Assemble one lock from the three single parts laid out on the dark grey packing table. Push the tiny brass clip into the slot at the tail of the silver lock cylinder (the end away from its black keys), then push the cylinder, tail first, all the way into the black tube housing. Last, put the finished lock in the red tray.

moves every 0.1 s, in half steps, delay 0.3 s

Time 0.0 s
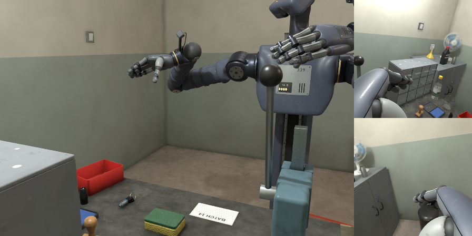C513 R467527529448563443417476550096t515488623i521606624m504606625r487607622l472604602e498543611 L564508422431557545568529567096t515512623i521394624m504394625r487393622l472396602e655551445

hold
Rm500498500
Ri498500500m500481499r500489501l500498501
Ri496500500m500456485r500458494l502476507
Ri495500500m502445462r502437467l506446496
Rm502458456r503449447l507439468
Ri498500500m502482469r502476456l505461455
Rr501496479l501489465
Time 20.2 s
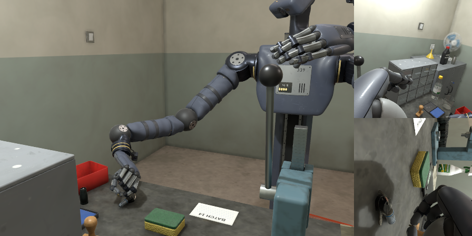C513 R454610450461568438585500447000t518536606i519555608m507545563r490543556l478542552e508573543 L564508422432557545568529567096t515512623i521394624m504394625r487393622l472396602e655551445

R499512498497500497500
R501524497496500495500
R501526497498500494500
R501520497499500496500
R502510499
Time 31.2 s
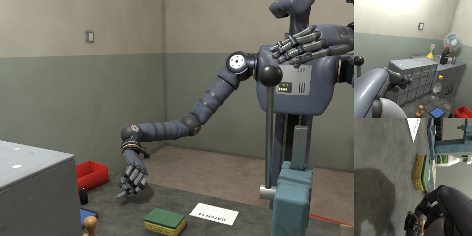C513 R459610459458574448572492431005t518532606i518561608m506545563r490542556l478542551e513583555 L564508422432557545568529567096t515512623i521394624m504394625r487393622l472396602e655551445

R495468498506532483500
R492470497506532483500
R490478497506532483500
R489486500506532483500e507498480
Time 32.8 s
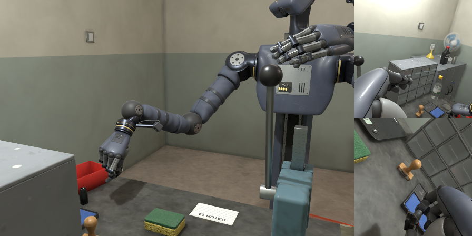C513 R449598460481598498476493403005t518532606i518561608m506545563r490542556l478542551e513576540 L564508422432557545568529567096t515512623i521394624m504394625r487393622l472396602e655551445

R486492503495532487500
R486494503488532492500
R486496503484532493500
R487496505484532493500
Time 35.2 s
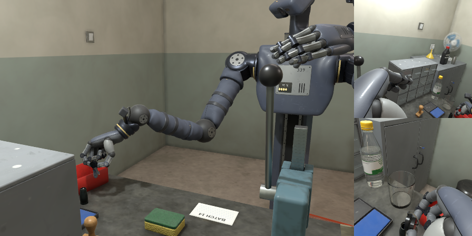C513 R434593463483583447403494522005t518533606i518561608m506545563r490543556l478542551e526582532 L564508422432557545568529567096t515512623i521394624m504394625r487393622l472396602e655551445

R499498503497508499500
hold
R500500500
hold
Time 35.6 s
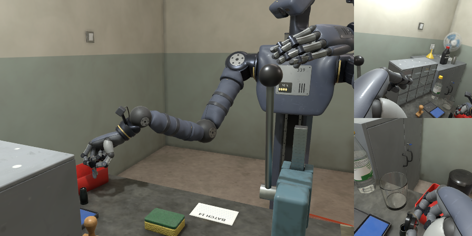C513 R433593463478580445406497533005t518533606i518561608m506545563r490543556l478542551e527582531 L564508422432557545568529567096t515512623i521394624m504394625r487393622l472396602e655551445

R499500498
R491504493503500501500
R480510487503500503500
R471514482505500502500
R470516480505500502500
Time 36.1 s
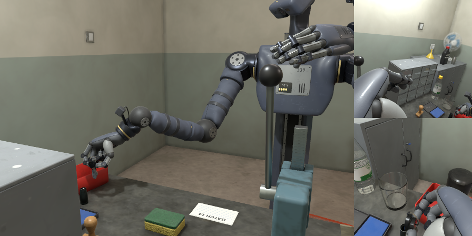C513 R432594463478581445406497533005t518533606i518561608m506545563r490543556l478542551e526581530 L564508422432557545568529567096t515512623i521394624m504394625r487393622l472396602e655551445

R476518484503500503500t501520489i505477483
R483520490503500503500
R491516495
R499512498
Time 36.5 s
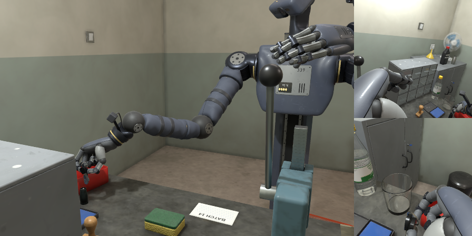C513 R426597459477582448406494533005t517533606i518561608m506545563r490543556l478542551e522576527 L564508422432557545568529567096t515512623i521394624m504394625r487393622l472396602e655551445

R502510499
R502510499
R500510500
R500510500
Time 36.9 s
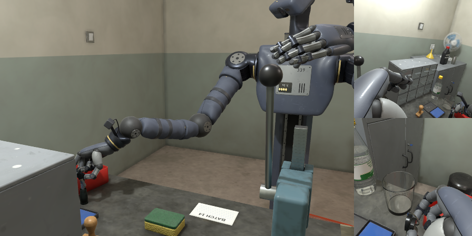C513 R425601458476583449406493533005t517533606i518561608m506545563r490543556l478542551e521575527 L564508422432557545568529567096t515512623i521394624m504394625r487393622l472396602e655551445

hold
hold
hold
R501508502
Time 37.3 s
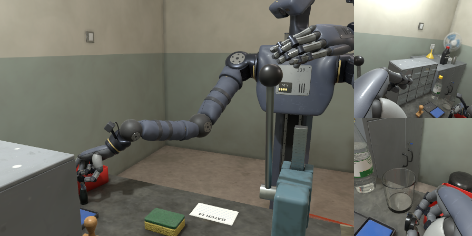C513 R425603458476582449406493533005t517533606i518561608m506545563r490543556l478542551e521575527 L564508422432557545568529567096t515512623i521394624m504394625r487393622l472396602e655551445

R501518502
R500522500
R500518500t501515493i504481488
R500510500t500505498i501493497
Rt500499500i500501500
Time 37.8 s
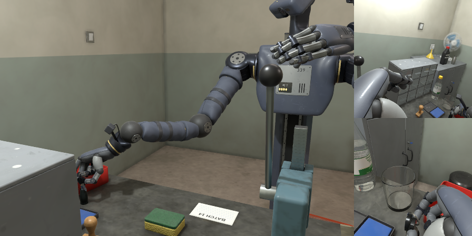C513 R425605458476583449406493533005t517533606i518561608m506545563r490543556l478542551e521576527 L564508422432557545568529567096t515512623i521394624m504394625r487393622l472396602e655551445

Rt500498500i500502500
Rt500496501i500503500
Rt500496500
hold
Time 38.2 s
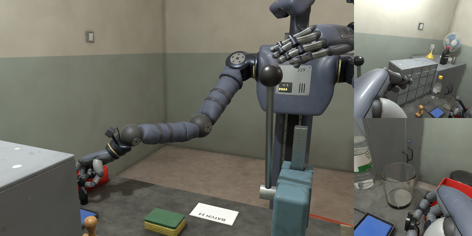C513 R425607458476582448406493533007t517532606i518562608m506545563r490543556l478542551e521576527 L564508422431557545568529567096t515512623i521394624m504394625r487393622l472396602e655551445

Rt500500499i500502500m500499505r500499502l501498502
R500496500t500501500m500498507r500498506l500499503
R502488499m500498507r500499504l500499504
R502478499m500500506r500499503l500499503
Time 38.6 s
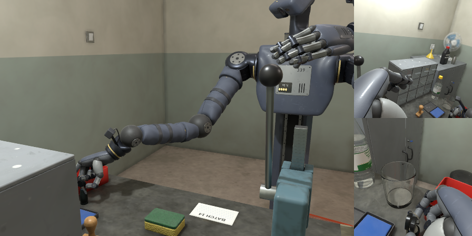C513 R425607458476583449406493533012t517527606i518565608m506545563r490543556l478542551e521576527 L564508422432557545568529567096t515512623i521394624m504394625r487393622l472396602e655551445

R503478501m500501504r500500502l501497504
R501480502m500501503l501498503
R500490500r500500502l501499503
Rr500500502
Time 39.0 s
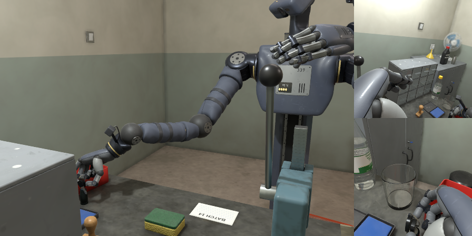C513 R425604458476582449406493533011t517528606i518566608m506543572r490541561l478540555e521576527 L564508422432557545568529567096t515512623i521394624m504394625r487393622l472396602e655551445

Rr500500502
Rt500504500i500495499r500499503l500501501
Rt500505500
Ri500495500
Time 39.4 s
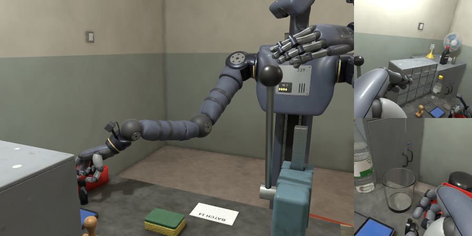C513 R425602458476583449406493533011t517528606i518566608m506544574r490541564l479538559e521576527 L564508422432557545568529567096t515512623i521394624m504394625r487393622l472396602e655551445

Ri500495500
Ri500495500
Rt500501500i500495500
Rt500499500i501495500
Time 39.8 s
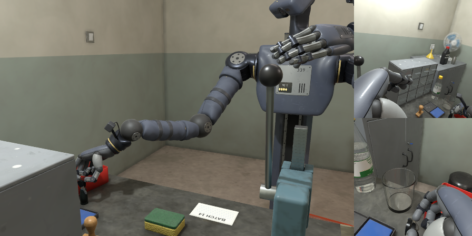C513 R425602458476582449406493533004t517533606i518560608m506544574r490540566l479539559e521576527 L564508422432557545568529567096t515512623i521394624m504394625r487393622l472396602e655551445

Rt501503498i501496498r500500499
Rm500500499r500501498l500500499
Rt500506498i500496498m500500498l500500498
Rr500501498
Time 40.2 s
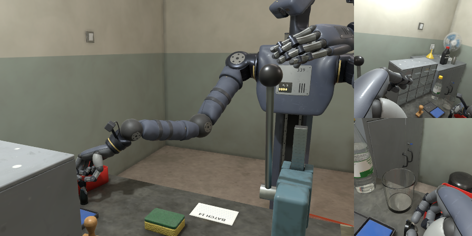C513 R425602458476582449406493533003t518532607i519557608m506544574r490540566l479539559e521576527 L564508422431557545568529567096t515512623i521394624m504394625r487393622l472396602e655551445

Rm500500498
Rt500503499i501496498m500500498r500500498l501500499
Rt500504499i501495498m500500497r500500497l501501498
R500504500t500505498i501494497m500500497
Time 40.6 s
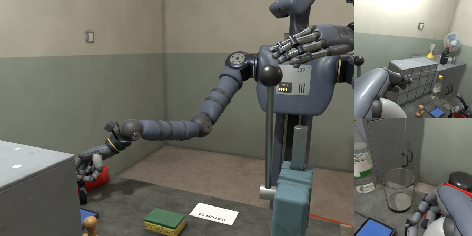C513 R425602458476582449406493533000t518536605i519555607m507544572r490541564l478539558e521576527 L564508422432557545568529567096t515512623i521394624m504394625r487393622l472396602e655551445

R500508500i501494497m500500497r500500497l500500498
R500514500t500506497i501493496r500501498l500500498
R500522500t501507497
R500530500i502492495
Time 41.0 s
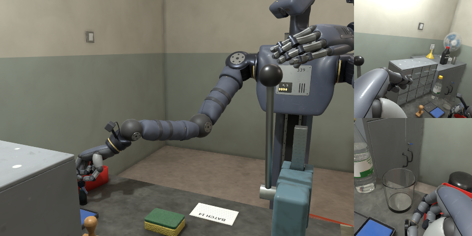C513 R425602458476582448406493533000t518537605i519554607m507544568r490541561l479540555e521576527 L564508422431557545568529567096t515512623i521394624m504394625r487393622l472396602e655551445

R501536502
R500542500
R500546500i500493497r500500501l500500501
Rm500500501
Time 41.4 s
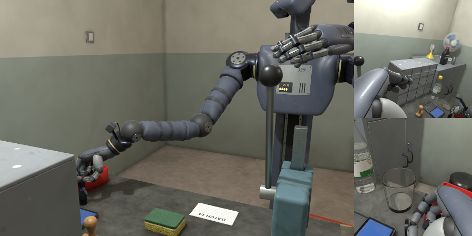C513 R425603458475582448406493533000t519537604i520554607m507544567r490542560l479540554e521576527 L565507423431557545568530567096t515512623i521394624m504394625r487393622l472396602e655551445

R502544499t499503501i499495499
Rt498502502i499496500m500500502r500499501l500500501
hold
hold
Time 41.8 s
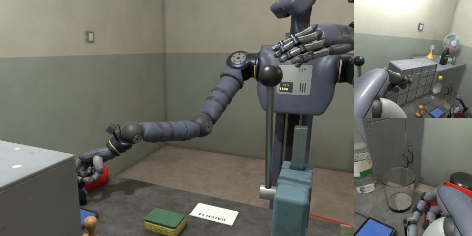C513 R425604458475581447406492533000t520537603i520555606m507544568r490542560l479540555e521576527 L565507423431557545568530567096t515512623i521394624m504394625r487393622l472396602e655551445

R502552499t498502501m500500502r500500502l501500501
R502562499
R502570499
R499568498
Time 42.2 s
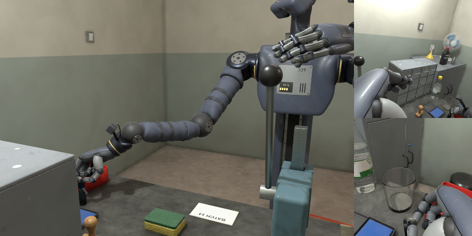C513 R425604458474581447406492533000t520537603i519555606m507543570r490541562l479540556e521576527 L565507423431557545568530567096t515512623i521394624m504394625r487393622l472396602e655551445

R495512498t500502500i500498499
Rt500503500i500497499r499500500
Rt501504499i501496498m500500499r499500499
R500500500t501504498i501495498
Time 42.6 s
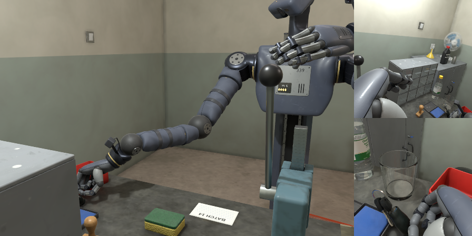C513 R425615458477583449406494533000t518539605i519552607m507543571r491541563l479540556e522577528 L563508422432557545569529567096t515512623i521394624m504394625r487393622l472396602e655551445

Rt500505498i501494497r500500499
Rt500506498m500500498r500500498l500500499
Rt500501500i500499500m500500497r500500497l500500498
R501494502r500500498
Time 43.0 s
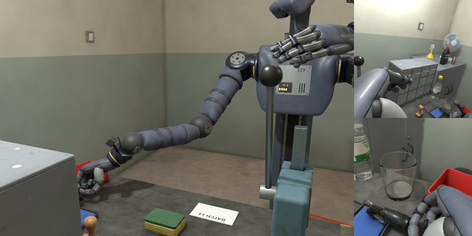C513 R425614458476583449406493533000t518539605i519551607m507543570r490541562l479540556e522577528 L564508422432557545568529567096t515512623i521394624m504394625r487393622l472396602e655551445

R501486502t500499500i500501500m500500501r500500501l501500500
R499480498t500497500i499506500l500499504
R496478491499502503500t500489502i498516500r500500502
R491480482499504507500t499483502i497521500m499500502r500500502l500499504
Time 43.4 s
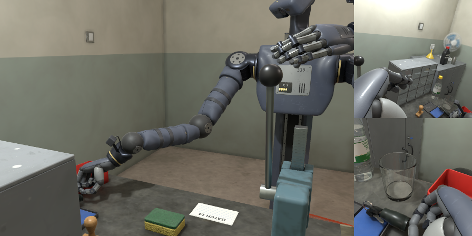C513 R426612458476582449406493533000t518539606i519551608m507543568r490541560l479540555e522577528 L564508422432557545568529567096t515512623i521394624m504394625r487393622l472396602e655551445

R484492476499506509500t499485501i498516500m499500502r500500502
R481500475499506509500m500500505r500500502
R485504480499504507500t500496499m500500504r500500502
R490506487500502504500r500500502
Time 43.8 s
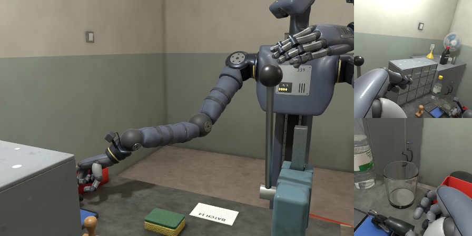C513 R423609455471581449407490535018t517524607i517571608m506543570r490541563l478539559e520573525 L564508422431557545568529567096t515512623i521394624m504394625r487393622l472396602e655551445

R496504495499502503500
hold
hold
hold
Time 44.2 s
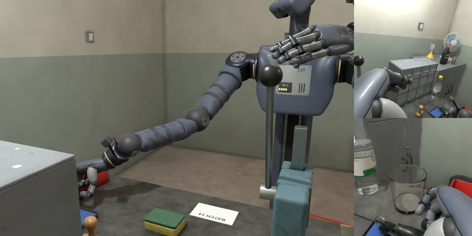C513 R421609452467580449408486538023t517520606i516574608m506543574r490540566l479539560e518568522 L564508422432557545568529567096t515512623i521394624m504394625r487393622l472396602e655551445

R502506506511502500500t499501500i500499500
R505512513520504501500t500504499i501496499m500500499r500500499l500501499
R508518514522504502500t500502499i500498499r500499500
R507522512522504500500t500501500i500501500m500501500l501500500
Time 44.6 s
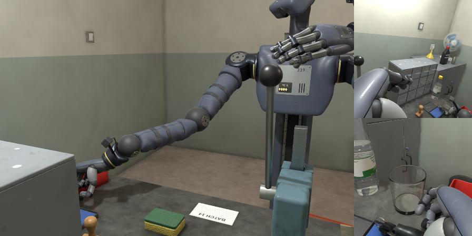C513 R421610452467581452409485538023t517520606i516573608m506543574r490541566l479539560e518568522 L564508422432557545568529567096t515512623i521394624m504394625r487393622l472396602e655551445

R502522506513502499500t500499501i500502501m500500501r500500501
R500520500504500500500l500500501
R500512500t500499500
hold
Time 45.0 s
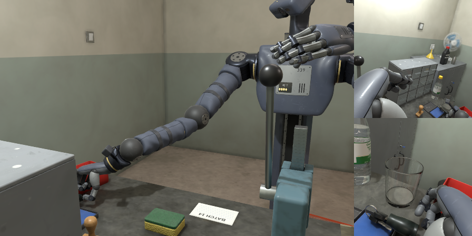C513 R422615455466587464410480538021t517522606i517573607m506544574r490540566l479539559e517564520 L564508422432557545568529567096t515512623i521394624m504394625r487393622l472396602e655551445

hold
Rt500504500i500496500
Rt500505500i500495500
Ri500495500
Ri501495500
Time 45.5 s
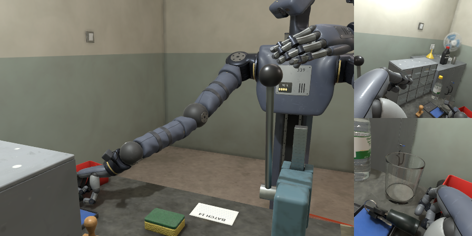C513 R422616455465587465410479537022t517521606i517573608m506543575r490540566l478539560e517564519 L564508422432557545568529567096t515512623i521394624m504394625r487393622l472396602e655551445

Ri501495500
Rt501501500i501495500
Rt501503500i501495500
Rt501501500i500499500
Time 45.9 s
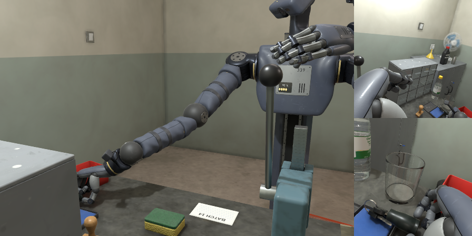C513 R422617455466587465410479537013t517526606i518566608m506543574r490540566l478539560e517564519 L564508422432557545568529567096t515512623i521394624m504394625r487393622l472396602e655551445

Rt500508497i501492496m500500498r500500498l501500499
Rt501516492i503484490m500500497r500500497l501500497
Rt502522489i504479486m500500497
Rm500500497r500500497l501500497
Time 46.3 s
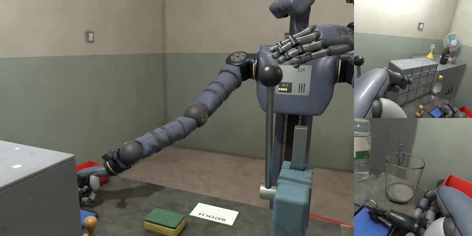C513 R422616455466587465410479537011t518527607i518564609m506543574r490540566l478539560e517564519 L564508422432557545568529567096t515512623i521394624m504394625r487393622l472396602e655551445

Rt504523488i502478486m500500497r500500497l501500498
Rm500500497l500500498
Rm500500497r500500497l500500498
R500500500m500500497l500500498
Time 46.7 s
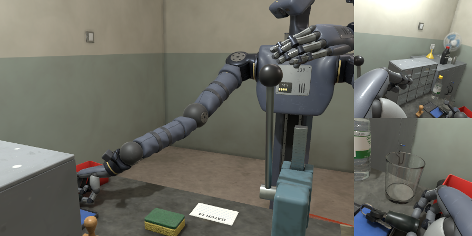C513 R422617455466587465410479537008t516530606i519562607m506543571r490540563l479539556e517564519 L564508422432557545568529567096t515512623i521394624m504394625r487393622l472396602e655551445

hold
R500496500m500500497r500501497l500501498
R504478499
R509462496500496500500
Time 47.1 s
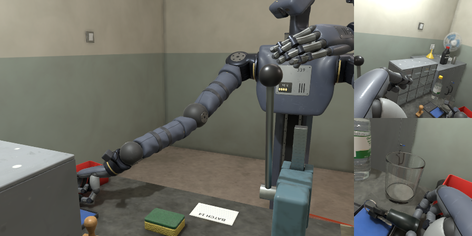C513 R422617455466587465410479537008t517530606i518563608m506544567r490540560l479540554e517563519 L564508422432557545568529567096t515512623i521394624m504394625r487393622l472396602e655551445

R525462503502486499500m500501498r500501499l500501499
R543470511501478497500
R554476515501472497500
R559476517504468499500t502521488i505477485r499501499l500501499e522562560
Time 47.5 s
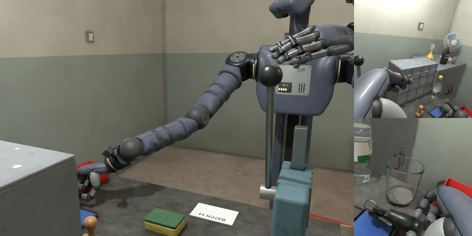C513 R423611454467587464409479535008t518530606i518563608m506544564r490541557l479541552e520570522 L564508422432557545568529567096t515512623i521394624m504394625r487393622l472396602e655551445

R562480516503464497500e510552567
R559486513503462497500
R549492510503462497500
R542498509501464497500
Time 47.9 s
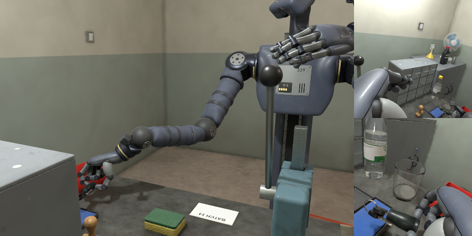C513 R436606458477589460403481513008t517530606i518563608m506545563r490542556l478542551e527584534 L564508422432557545568529567096t515512623i521394624m504394625r487393622l472396602e655551445

R540502508501464497500
R538504508503464497500
R538504508503464497500
R537504507503462497500
